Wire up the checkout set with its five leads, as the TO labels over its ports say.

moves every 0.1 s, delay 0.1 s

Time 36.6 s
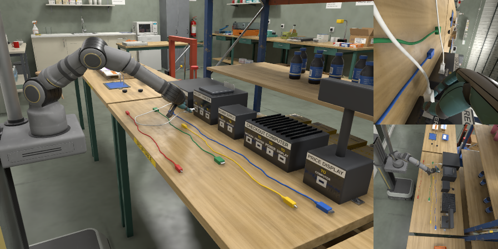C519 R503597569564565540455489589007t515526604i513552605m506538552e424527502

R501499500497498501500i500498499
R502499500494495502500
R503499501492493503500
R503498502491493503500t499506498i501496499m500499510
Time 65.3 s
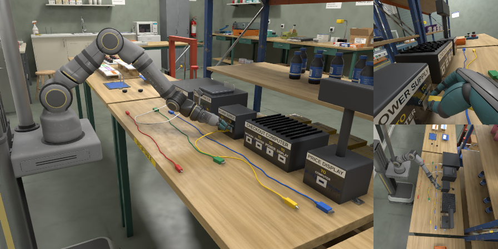C519 R540597512573558535545497411000t508532603i513550605m506538553e437519514

R504503506
hold
hold
R504503507500500500500
R505503508500501500500t509523489
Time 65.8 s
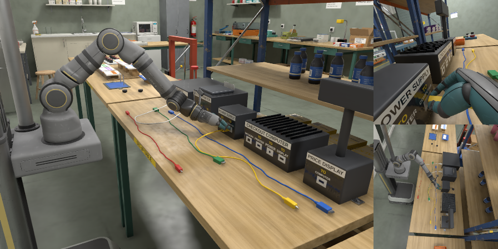C519 R540597512574558535544497410000t508532603i513550605m506538553e437519514

R505503509500502500500
R505503509500503500500
hold
Rt507523489
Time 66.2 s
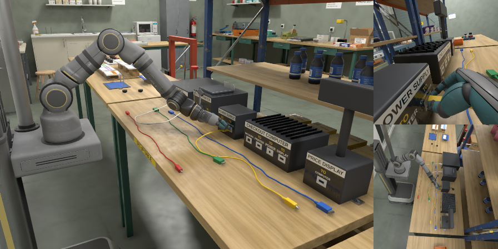C519 R540597512575558532541497409000t509532603i513551605m506538553e437520516

hold
hold
hold
R503501502t503512495i502486495
R502500498t501500500i500499500
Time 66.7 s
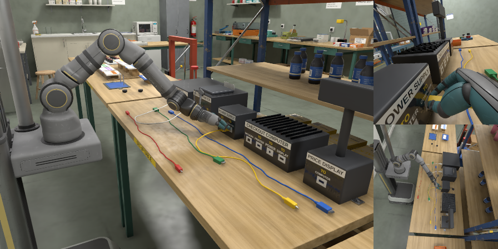C519 R540597512575558531540497408000t509532603i513551605m506538553e437520516

R501500497t500499500i500501500
R501500497t500499500i500502500
R497500496t501499500i500502500
R492501494t501499500i500503500
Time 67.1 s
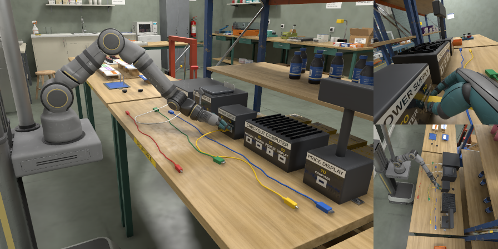C519 R540597512575558532541497409003t508529603i513553605m506538553e436519515

R487501491500499500500t501499500i500502500
R483502490i500499500
R485501491500499499500t500500499
R487501493
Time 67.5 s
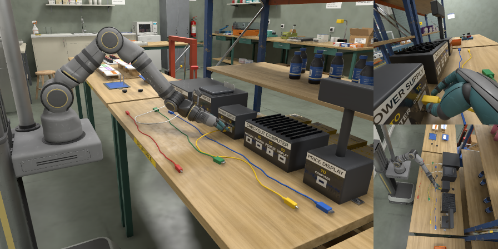C519 R537597510575558533542497409006t509527603i513554605m506538553e435517513

hold
R496500498t500501499
Rt500499500m500500501
Rt502497501i500501500m500500502
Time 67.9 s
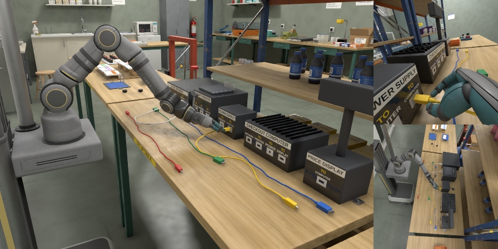C519 R534597508575557533542497409005t509528602i513553605m506538553e434516512

Rt503496502i500502500m500499506
Rm500499504
Rt502500501i500499500m499499507
R500500500501500500500t501504500i500497500
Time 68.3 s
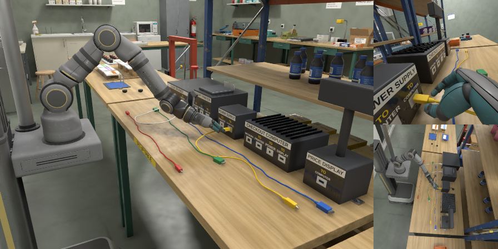C519 R534597508575557533542497409009t512524604i513555605m506537558e434516512

hold
Rt500504500i500496500
Rt500503500i500496500
Rt500503500
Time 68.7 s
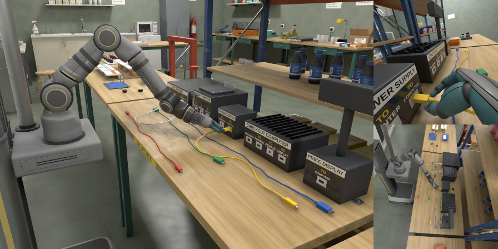C519 R534597508575557533542497409003t512528604i513552605m505536562e434516512

Rt500499500i500499500
Rt501506498i501494498
Rm500500498
Rt501507498i501494498m501500497
R501500500
Rm500500497
